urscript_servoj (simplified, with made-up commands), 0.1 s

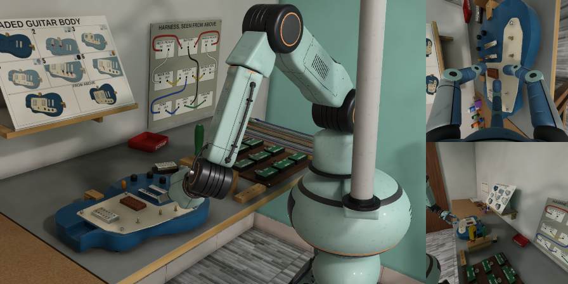R joints -58 44 106 -60 73 -6, 359 245 77, 49 -68 -55, -8 59 -80, 31, tips 0 -29 147, 18 10 147, -18 10 147. Torso joints 290. Base. Camera 53 1299 626, 19 -92 -34, -97 -23 7
servoj([-1.0051, 0.7742, 1.8533, -1.0489, 1.2814, -0.1092])
rq_move(199)
set_thumb([0.000, -0.029, 0.147])
set_index([0.018, 0.010, 0.147])
set_middle([-0.018, 0.010, 0.147])
set_torso([0.290])
set_base([0.000, 0.000, 0.0000])

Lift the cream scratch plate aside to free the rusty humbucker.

servoj([-1.0888, 0.9708, 1.7303, -1.1497, 1.4634, -0.1222])
rq_move(220)
set_thumb([0.000, -0.017, 0.147])
set_index([0.015, 0.009, 0.147])
set_middle([-0.015, 0.009, 0.147])
set_base([0.000, 0.000, -0.0001])
